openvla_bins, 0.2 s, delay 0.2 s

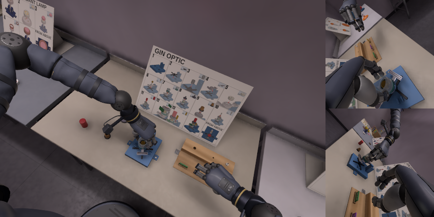R 143 243 605, -25 10 96, -69 -72 -10, 24, tips 15 27 124, 24 66 126, 6 66 126, -10 40 66, -21 39 60. L -82 140 699, -12 56 82, -88 -45 18, 35, tips 15 -20 124, 24 -71 125, 6 -71 125, -10 -43 55, -22 -42 51. Camera 1647, 12 -56 -82

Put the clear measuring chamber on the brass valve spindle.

128 128 128 128 128 128 62 128 128 128 128 128 128 128 128 128 128 128 128 128 128 128 127 128 129 118 170 192 54 128 128 128 128 128 128 128 128 128 128 128 128 128 128 128
